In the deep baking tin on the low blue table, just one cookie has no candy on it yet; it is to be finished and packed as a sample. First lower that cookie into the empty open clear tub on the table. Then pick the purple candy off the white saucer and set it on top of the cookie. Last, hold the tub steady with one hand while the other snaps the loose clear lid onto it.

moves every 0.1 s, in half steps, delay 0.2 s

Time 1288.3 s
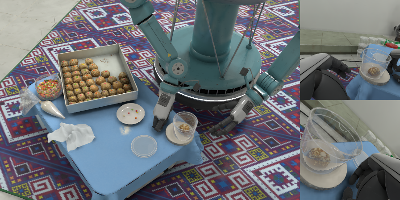C546 R516715424497600499452497412000t517536606i518559607m506543574e492613476 L562705424427566518524501597092t515506625i521399625m504400625e631612454

Rt500501500i500496500
Rt500501500i500496500
Rt500503500i500496500
Rt500499500i500499500
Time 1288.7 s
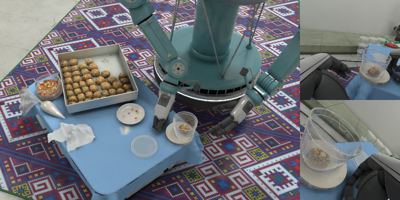C546 R516715424497600499452497412000t517538606i519555607m506543574e492613476 L562705424427566518524501597092t515506625i521399625m504400625e631612454

Rt500500499m500500498
Rm500500497
Rt500502499i500498499
Rm500500497
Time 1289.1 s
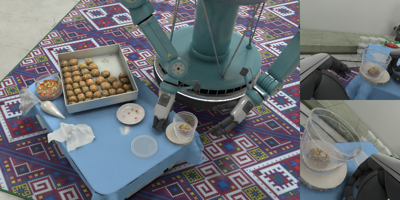C546 R516715424497600499452497412000t517538606i519554607m506543573e492613476 L562705424427566518524501597092t515506625i521399625m504400625e631612454

hold
hold
hold
hold
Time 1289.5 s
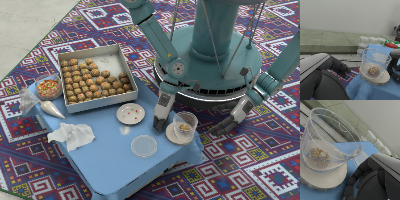C546 R516715424497600499452497412000t517539606i519554607m506543570e492613476 L562705424427566518524501597092t515506625i521399625m504400625e631612454

hold
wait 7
R500502500501500502500
R500500500e499498491
R500498500
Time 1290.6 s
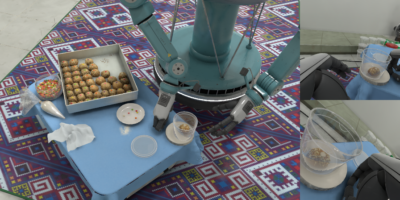C546 R516715424496600499452497412000t517539606i519554607m506543569e492613475 L562705424427566518524501597092t515506625i521399625m504400625e631612454

R500494500
R501492502
R500490500
R500488500
